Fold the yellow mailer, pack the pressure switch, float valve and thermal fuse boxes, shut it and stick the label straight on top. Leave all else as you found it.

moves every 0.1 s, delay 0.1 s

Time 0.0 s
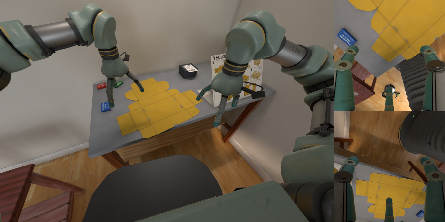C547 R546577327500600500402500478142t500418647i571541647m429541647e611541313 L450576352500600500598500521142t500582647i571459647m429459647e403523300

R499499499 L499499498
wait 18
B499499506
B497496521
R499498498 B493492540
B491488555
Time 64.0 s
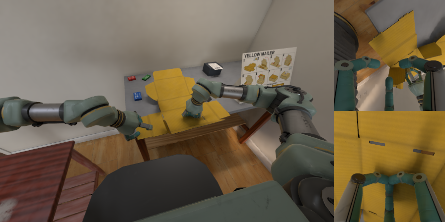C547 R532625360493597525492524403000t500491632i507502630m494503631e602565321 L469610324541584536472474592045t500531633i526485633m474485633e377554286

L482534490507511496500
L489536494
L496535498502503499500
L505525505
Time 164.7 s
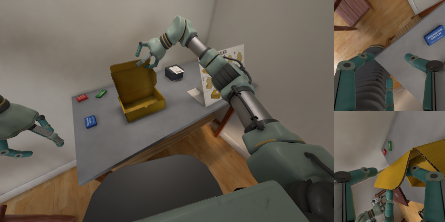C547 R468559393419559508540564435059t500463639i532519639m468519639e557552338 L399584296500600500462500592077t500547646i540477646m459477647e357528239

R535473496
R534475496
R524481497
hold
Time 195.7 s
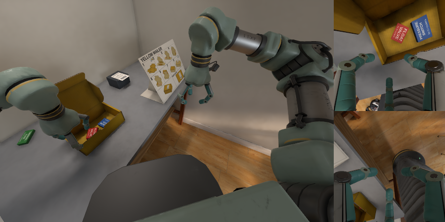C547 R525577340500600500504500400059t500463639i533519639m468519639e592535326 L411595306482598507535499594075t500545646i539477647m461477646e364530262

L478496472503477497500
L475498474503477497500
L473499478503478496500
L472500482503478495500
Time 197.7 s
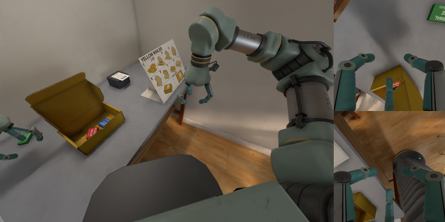C547 R525576340500600500504500400059t500463639i533519639m468519639e592535326 L361599303511599500417509554075t500545646i539477647m461477646e353543232

L469503518497477500500
L469503518497477501500
L469502519498477502500
L468502519498478504500
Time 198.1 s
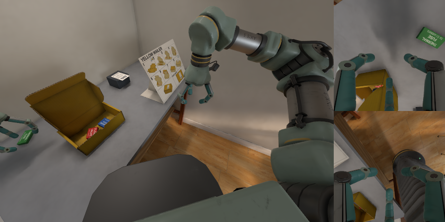C547 R525576340500600500504500400059t500463639i533519639m468519639e592535326 L349601311513599499404512526075t500545646i539477647m461477646e355542243

L468502519499478505500
L469502518499478505500
L470502518499477506500
L470502518499478506500
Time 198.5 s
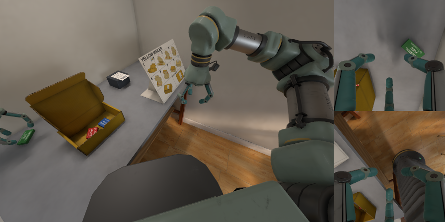C547 R525576340500600500505500400059t500463639i533519639m468519639e592534326 L337602318508600500400508499075t500545646i539477647m461477646e358542252

L471502518500478507500
L473503517501479507500
L482501511501485506500
hold
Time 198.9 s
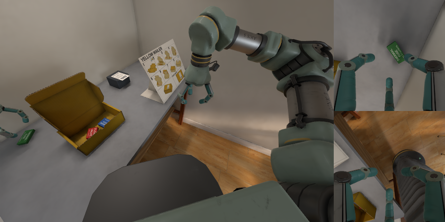C547 R525576340500600500505500400059t500463639i533519639m468519639e592534326 L328603323502600501403502475075t500545646i539477647m461477646e361543261

L499498500
hold
hold
hold
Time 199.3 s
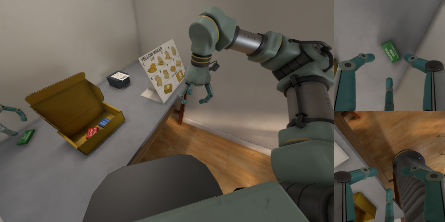C547 R525576339500600500505500400059t500463639i533519639m468519639e592534326 L325604325499600501405499469075t500545646i539477647m461477646e362544263

hold
L502498500
hold
hold
hold
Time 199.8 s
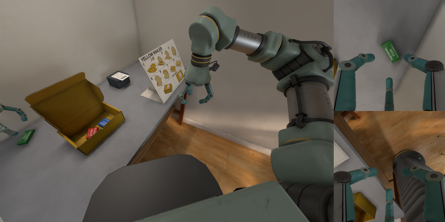C547 R525576340500600500504500400059t500463639i533519639m468519639e592534326 L325604325499600501405499469075t500545646i539477647m461477646e362544263

L501517499
L500534500
L500543500500501500500
L500536501
L501527500
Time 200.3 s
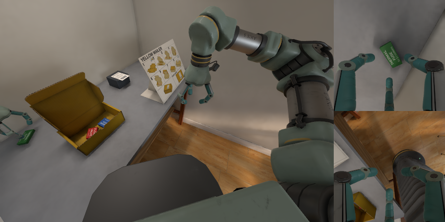C547 R525576340500600500505500400059t500463639i533519639m468519639e592534326 L325613326499600501405499469075t500545646i539477647m461477646e362549264

L502521499
L502513498
hold
hold
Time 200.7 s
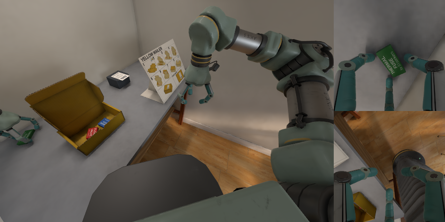C547 R525576339500600500505500400059t500463639i533519639m468519639e592534326 L325622326499600501405499470075t500545646i539477647m461477646e363553265

Lt500496500i496502500m503502500
Lt500488500i490506500m510506500
Lt500488500m510506500
Lt500488500i489506500m510506500
